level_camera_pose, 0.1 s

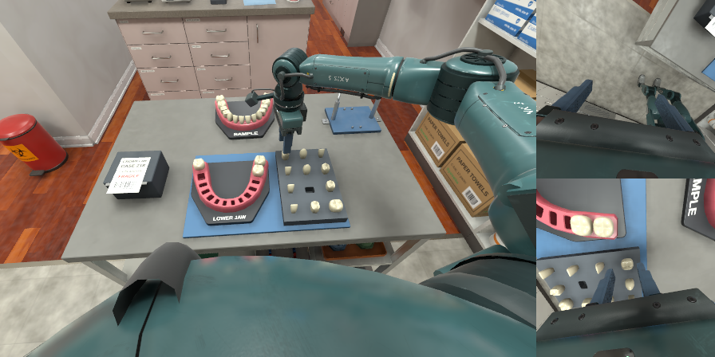R 46 457 484, 0 100 -1, -18 1 98, 39. L -530 255 92, 0 100 0, 94 0 34, 110. Base. Head -20 52. Camera 1408, 0 79 62, 100 0 0
R511614371500600499482501598039 L367564273500600500594500534110 B500500500 E500500

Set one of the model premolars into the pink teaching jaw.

R512616372500600499493501600039
